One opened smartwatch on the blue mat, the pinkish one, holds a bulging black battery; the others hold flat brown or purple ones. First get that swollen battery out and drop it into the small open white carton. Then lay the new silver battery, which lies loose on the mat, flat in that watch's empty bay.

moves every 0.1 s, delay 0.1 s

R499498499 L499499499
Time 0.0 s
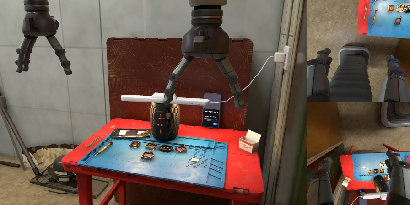C516 R527537381500600500404500527126t500425646i512574647m488574647e514434297 L424528429500600500596500473126t500575645i512426647m488426647e345467375

R499500499 L499500499
R499503500e502503502 L499504499e501505500
R499509500e504506502 L499509500e501511501
R499514499e505511502 L499514500e501518501
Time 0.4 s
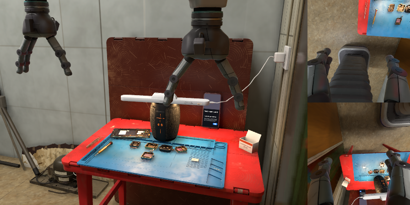C516 R527538381500600500404500527126t500425646i512574647m488574647e515434297 L424530429500600500596500473126t500575645i512426647m488426647e345467375

R499517499e505514502 L499517500e500522501
R499521499e505517503 L499522499e500524500
R499526499e503520504 L498526499e501524500
R499524499e503520504 L499524499e501523501
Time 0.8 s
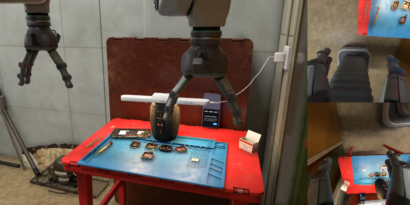C516 R526548381500600500404500527126t500425646i512574647m488574647e516440298 L424539429499600500596500473126t500575645i512426647m488426647e345476376

R499521499e503518503 L499522499e501523501
R499519500500500500500e504517503 L499520499e501523501
R499519499e504517504 L499520499e501523501
R499519499e504516503 L499519499e500523502
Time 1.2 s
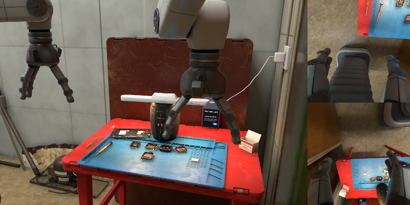C516 R526558381500600500404500527126t500425646i512574647m488574647e518448299 L424549429500600500596500473126t500575645i512426647m488426647e345486376

R499520499e504517503 L499520499e501523502
R499518500e504516504 L499519500499500500500e501523502
R499519500e504517504 L499520499e501523502
R499520499e504517504 L499520500e500524502
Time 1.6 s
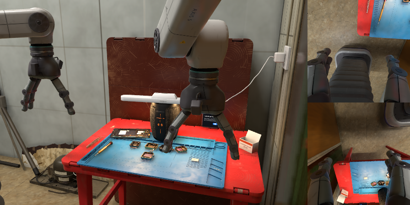C516 R526566381500600499404500527126t500425646i512574647m488574647e519454301 L424558429499600499596500473126t500575645i512426647m488426647e345495376

R499520499e504517504 L499520500e500524501
R499518499e505515505 L499519500e500524501
R499520499e505515505 L499521499e500524501
R499519499e506514506 L499519499e500524502
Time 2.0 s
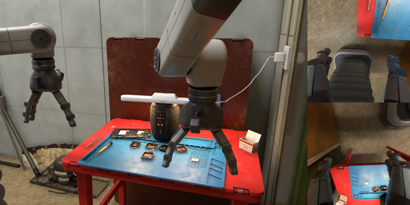C516 R526576381500600499404500527126t500425646i512574647m488574647e521461302 L424567429500600499596500473126t500575645i512426647m488426647e345506376

R499519499499500500500e506515506 L499519499e500525502
R499520499e506516506 L499521500e500526502
R499521500e506515506 L499521500e500526502
R500521499e507514507 L499521499e500526502
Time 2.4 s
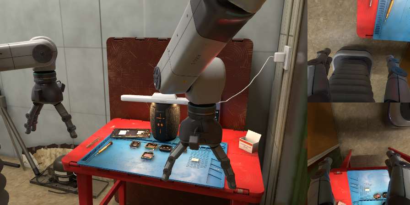C516 R526585381500600499404500527126t500425646i512574647m488574647e524467304 L424576429499600499596500473126t500575645i512426647m488426647e344516377

R500519500e507513507 L500520499e500526502
R499519500e507511508 L500519500e501526502
R499518500501500500500e508509510 L499519500e501526502
R499516500e510505512 L499516500501500500500e500526502
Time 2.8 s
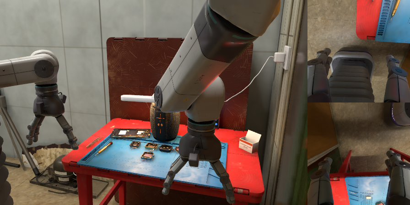C516 R526594381500600499404500527126t500425646i512574647m488574647e527472307 L424585429500600499596500473126t500575645i512426647m488426647e344527378

R500511501e512499514 L499511500e500524503
R499506500e509497512 L500506501e501516502
R500500500 L500501501e502506502
L500498500
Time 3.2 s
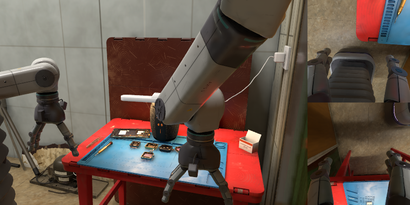C516 R526598381500600499404500527126t500425646i512574647m488574647e531472313 L424590430499600500596500473126t500575645i512426647m488426647e344537378

hold
hold
hold
R502499503502501499500t500503500i500498500m500498500
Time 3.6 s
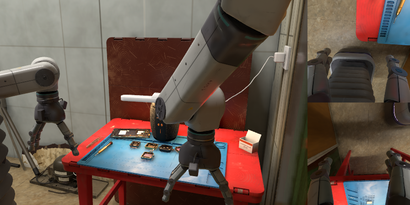C516 R527598381500600499404500527126t500425646i512574647m488574647e532471313 L424589429499600500596501473126t500575645i512426647m488426647e344537378

R507498508503502498500t500508500i500492500m500492500
R514495517504505498500t500512500i500488500m500488500
R520493526506507498500t500511500i500489500m500489500
R527491536509509497500t500508499i500490499m500490499
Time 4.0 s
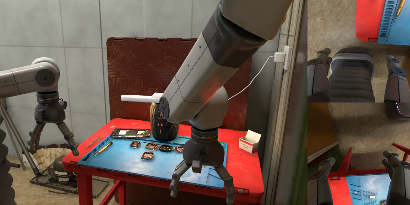C516 R531597387502600504405500532111t500435646i512563647m488563647e531473313 L424589429499600500596500473126t500575645i512426647m488426647e344537378

R532489544510511495500t500506500i500489500m500489500
R536487549511513494500t500505500i500489500m500489500
R537488550511513494500t500506500i500495500m500495500
R538488550511514493500t500507500i500496500m500496500
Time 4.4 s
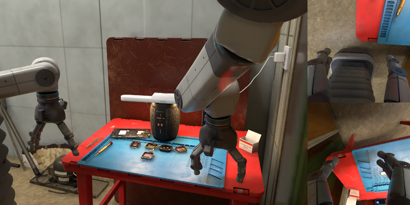C516 R545593406510598518412500547090t500443646i512551647m488551647e528483314 L424589429499600500596500473126t500575645i512426647m488426647e344537378

R537487551510514493500t500508500i500496500m500496500
R536487551510513492500t500499500
R537487552510514491500t500510500i500488499m500488499
R535489550509514491500t500501500i500499500m500499500
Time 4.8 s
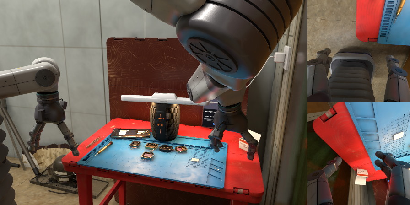C516 R561588428523593528423500564081t500449646i512547647m488547647e523498323 L424589429499600500596500473126t500575645i512426647m488426647e344537378

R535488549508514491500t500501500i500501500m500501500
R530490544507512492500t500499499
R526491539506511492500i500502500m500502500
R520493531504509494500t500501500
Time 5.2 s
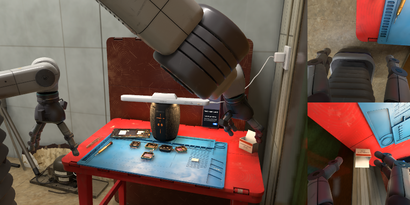C516 R575584448539587532436500577076t500452646i512545647m488545647e517509341 L424589429499600500596501473126t500575645i512426647m488426647e344537378

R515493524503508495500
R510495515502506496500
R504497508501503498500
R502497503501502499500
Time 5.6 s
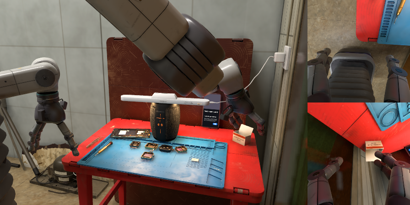C516 R581583457547583530444501583076t500452646i512546647m488546647e513511355 L424589429499600500596500473126t500575645i512426647m488426647e344537378

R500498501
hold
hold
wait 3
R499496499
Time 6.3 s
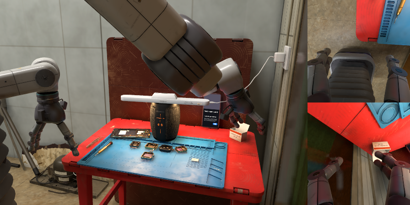C516 R582583458547583530445500584076t500453646i512546647m488546647e512511357 L424590429499600500596500473126t500575645i512426647m488426647e344537378

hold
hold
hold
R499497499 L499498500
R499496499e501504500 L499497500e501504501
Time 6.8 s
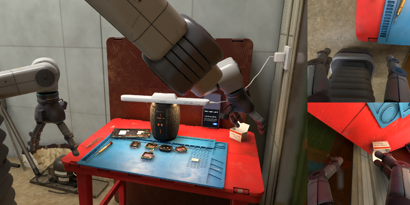C516 R582582458547583530445501584076t500453646i512546647m488546647e512511357 L424590429499600500596500473126t500575645i512426647m488426647e344537378

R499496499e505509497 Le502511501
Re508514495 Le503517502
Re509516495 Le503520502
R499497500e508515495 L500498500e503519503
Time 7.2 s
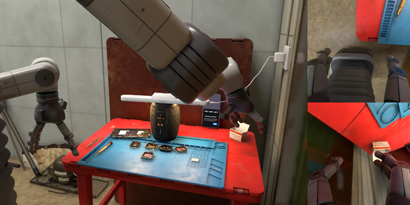C516 R582582458547583530445501584076t500453646i512546647m488546647e514514355 L424589429500600499596500473126t500575645i512426647m488426647e344541378

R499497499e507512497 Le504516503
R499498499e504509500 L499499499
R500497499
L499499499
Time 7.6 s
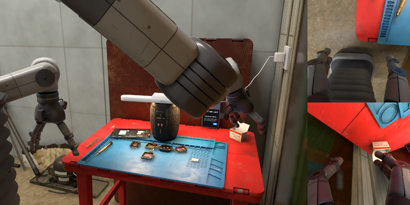C516 R582582458547583530445500584076t500453646i512546647m488546647e517520352 L424590429500600500596500473126t500575645i512426647m488426647e345548379

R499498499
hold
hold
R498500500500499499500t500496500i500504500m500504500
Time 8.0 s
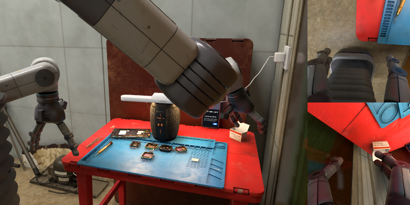C516 R582582458547583530445500584076t500453646i512546647m488546647e517520352 L424589429499600500596500473126t500575645i512426647m488426647e345548379

R497501500501498498500
R494503501503495496500t500497500
R492505502504493494500
R490508504506491492500
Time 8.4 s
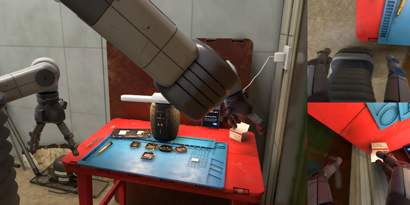C516 R580584459549580535441501581083t500449646i512549647m488549647e517520350 L424589429499600500596500473126t500575645i512426647m488426647e345548379

R488511506507489491500
R487513508508488491500
R488512509508488492500
R489511509508489493500
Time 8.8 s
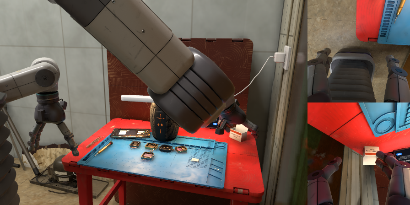C516 R576589462551570550430501571083t500449646i512549647m488549647e515523346 L424589429499600500596500473126t500575645i512426647m488426647e345548379

R490511509507491494500
R492508511506493495500
R493507512505494496500
R496504509
